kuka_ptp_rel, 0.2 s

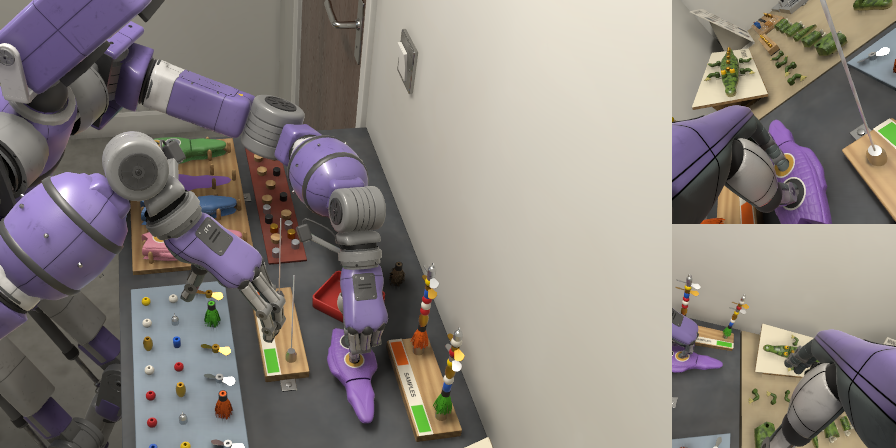R joints 129 59 -61 107 -103 98 -136, 521 -255 302, 0 0 -100, 100 0 0, 96, tips 15 -12 123, 21 106 124, 4 106 125, -13 107 122. L joints 103 15 -69 67 77 -62 -15, 627 -44 48, 0 0 -100, -50 87 0, 6, tips 16 -32 124, 16 -62 126, 7 -44 65, -10 -42 58. Torso joints 380. Base. Camera 846 -947 1088, -21 73 -65, 94 32 6

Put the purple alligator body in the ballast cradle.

R: PTP_REL {A1 0.03, A2 -0.01, A3 0.00, A4 0.06, A5 0.01, A6 0.04, A7 0.06}
L: PTP_REL {A1 1.32, A2 1.98, A3 0.45, A4 4.04, A5 -1.19, A6 -1.73, A7 4.99}
L: GRIP(0.0)
L: SET_ring({ring_x 0.0, ring_y -1.3, ring_z -0.6})
